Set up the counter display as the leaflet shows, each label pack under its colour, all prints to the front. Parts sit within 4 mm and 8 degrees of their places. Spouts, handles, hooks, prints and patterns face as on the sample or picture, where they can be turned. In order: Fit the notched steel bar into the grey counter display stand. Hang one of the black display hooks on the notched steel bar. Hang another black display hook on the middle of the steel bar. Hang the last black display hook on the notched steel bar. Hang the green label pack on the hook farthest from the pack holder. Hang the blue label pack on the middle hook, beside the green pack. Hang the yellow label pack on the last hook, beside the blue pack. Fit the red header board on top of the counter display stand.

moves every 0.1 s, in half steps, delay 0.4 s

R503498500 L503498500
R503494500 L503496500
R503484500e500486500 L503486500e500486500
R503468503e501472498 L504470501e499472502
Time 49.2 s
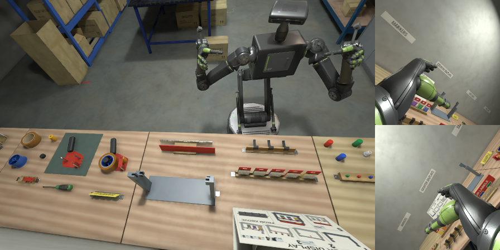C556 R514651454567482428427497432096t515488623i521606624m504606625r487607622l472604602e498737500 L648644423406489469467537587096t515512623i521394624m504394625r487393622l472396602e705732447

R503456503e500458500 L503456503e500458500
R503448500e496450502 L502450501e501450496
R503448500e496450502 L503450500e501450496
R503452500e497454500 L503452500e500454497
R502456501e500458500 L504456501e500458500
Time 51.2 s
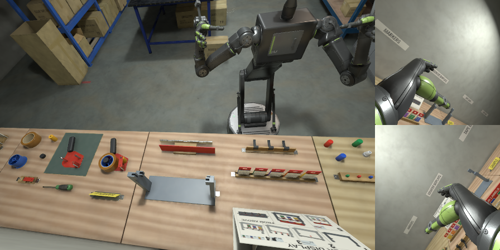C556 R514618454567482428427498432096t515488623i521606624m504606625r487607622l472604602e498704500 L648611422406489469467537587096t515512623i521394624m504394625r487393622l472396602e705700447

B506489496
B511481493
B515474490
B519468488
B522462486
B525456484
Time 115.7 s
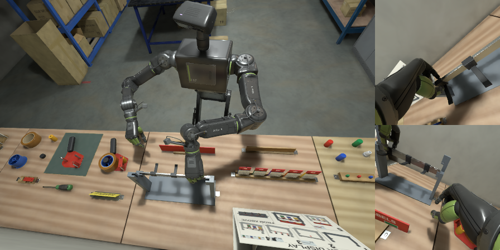C556 R411710368528591471489473404010t515529624i515564626m506543574r490540566l478539560e379701473 L482699316513599495510504599011t515472624i515434625m507457570r490460561l479461556e550668369

L553490577501498508500t500498500i500503500m500499502r500500501
L582508552503496515500t500496499i500503499
L601520523503496521500t500502500i499498500
L610528507505496522500t500497499i500503499m500500499
L609528502505496522500t501494499i501507499m500500497r500500497l501499498e624530549
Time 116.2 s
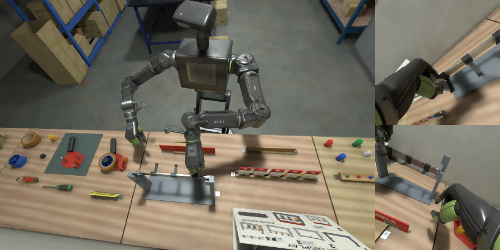C556 R411710368528591471489473404010t515529624i515564626m506543574r490540566l478539560e379700473 L484691326512599494510505599010t515471624i515435625m506457573r490460565l478461559e556664368

L608528500503496524500t501490498i501510498l501499497e625520563
L607526502503496524500m500500497r500500497
L607526502502496523500t499506502i499494502m500500502r500500502l500500502
L608528500502496523500r500500502l500500502
L606528499502496523500
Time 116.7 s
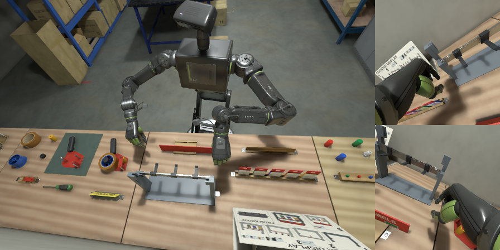C556 R412710368528591471489473404010t515529624i515564626m506543574r490540566l478539560e379701473 L510696332493600496506504600004t515467623i516439624m507457573r490460565l478461559e587673376

L605528498502496523500r500500501l500501501
L598528497502498520500
L592528494501498514500
L582528494501498508500
L572528493500498506500
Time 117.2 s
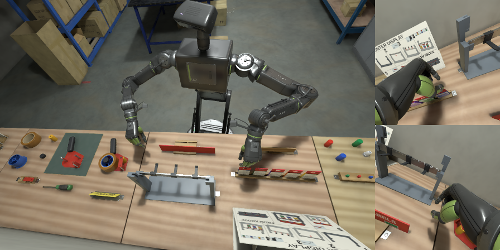C556 R412710368528591471489473404010t515529624i515564626m506543574r490540566l478539560e379701473 L538705332472596498502503600006t515469624i515438626m507457574r490460565l479460559e616674400

L556522493
L541518495499500502500
L528512498
L518506500
L507502501
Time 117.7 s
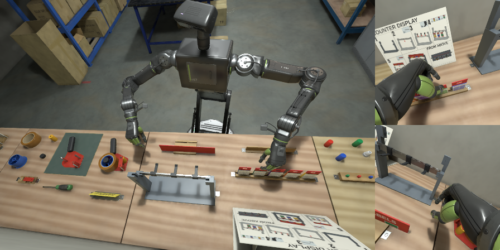C556 R412710368528591471489473404010t515529624i515564626m506543574r490540566l478539560e379701473 L562713330460592499500501600007t515470625i515437626m507457574r490460566l479461560e627666417

L502498501
hold
hold
hold
hold
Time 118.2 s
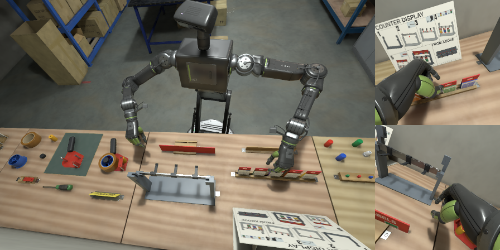C556 R412710368528591471489473404010t515529624i515564626m506543574r490540566l478539560e379701473 L569717329460591498500502600007t515470625i515437626m507457574r490460566l479461560e628665420

L495498503
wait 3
L496508502
L493520502500502500500
L494526500
L497526500t501494500i501506500
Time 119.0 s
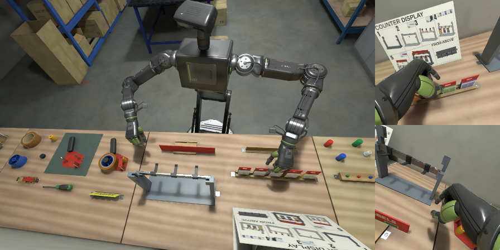C556 R412710368528591471489473404010t515529624i515564626m506543574r490540566l478539560e379701473 L569717329460592498500502600007t515470625i515437626m507457574r490460566l479461560e628665420

L499520502
L500512503t500494500i500506500
L500504503t500495500i501506500
Lt500495500i501506500
Lt500495500
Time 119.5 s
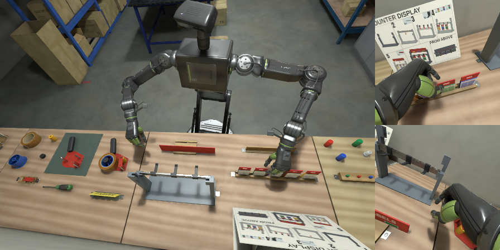C556 R412710368528591471489473404010t515529624i515564626m506543574r490540566l478539560e379701473 L568722328460591499501502600006t515469625i515438626m507457574r490460566l479461560e628666418

L499498502t500498499
Lt500494497i501507497m500500499r500500499l500499499
L499496502t501490496i502512496m500500497r500500497l501500497
L500488503t501488496i502512495
L499476504m500500497r500500497l501499497
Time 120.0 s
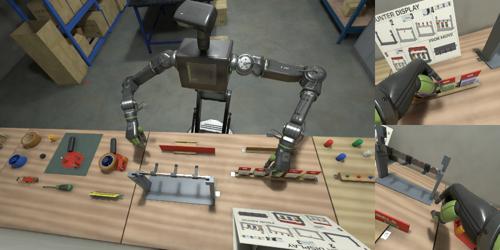C556 R412710368528591471489473404010t515529624i515564626m506543574r490540566l478539560e379701473 L568724329460592499501502600000t515461625i517446626m507457574r490460566l479461560e628667418

L499472504t501488496m500500497r500500497l501499497
L500474503m500500497
L499478502m500500497r500500497l500500498
L499482502
Lm500500497r500499497l500500498
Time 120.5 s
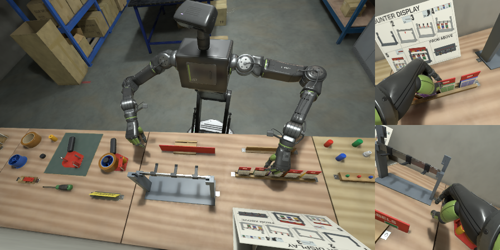C556 R412710368528591471489473404010t515529624i515564626m506543574r490540566l478539560e379701473 L568722329460591499501502600000t515460624i517448626m507456571r490460563l479461557e628666419

hold
Lt502489496m500500497l500499498
Lm500499498r499499499
L499496504
L501490514
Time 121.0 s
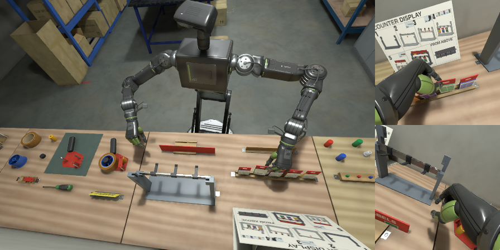C556 R412710368528591471489473404010t515529624i515564626m506543574r490540566l478539560e379701473 L568717329460592499501502600000t515460624i517448625m507456566r491460559l479460553e628665419

L499484528m500499499r500499499l500499499
L484478544
L463474550
L435478539
L411484521499502502500
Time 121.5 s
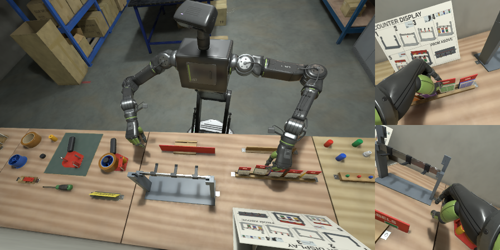C556 R412710368528591471489473404010t515529624i515564626m506543574r490540566l478539560e379701473 L568717330460592499501502600000t515460624i517448626m507455563r490459557l478459552e628665420

L399488513497502500500
L397490512e471544436
L399488513e459544428
L400486515497500500500e450542426
L399488516e442542424
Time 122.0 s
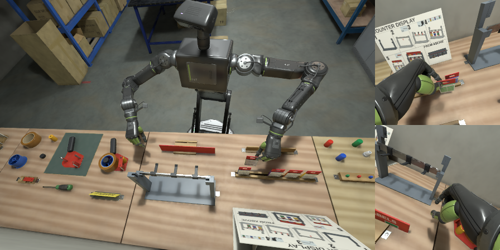C556 R412710368528591471489473404010t515529624i515564626m506543574r490540566l478539560e379701473 L554712339459591498501503600000t515460624i517448626m507455563r490458556l478458551e628664420

L400488515497500500500e432540423
L399488513e425538425
L399488513497500500500e416532428
L400490512
L402488513497500500500
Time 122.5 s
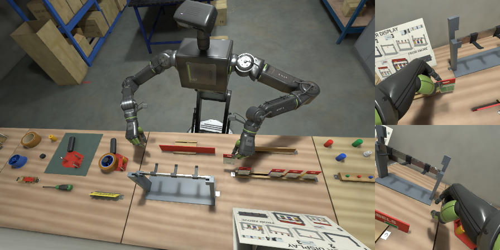C556 R412710368528591471489473404010t515529624i515564626m506543574r490540566l478539560e379701473 L526709342459591496501504600000t515460624i517448626m507455563r490458556l478458551e617676401

L400488515t503489496r500499500
L402488513497500500500
L402490513497500500500e396502461
L400488515497500500500e397494467
L402488513e396494477
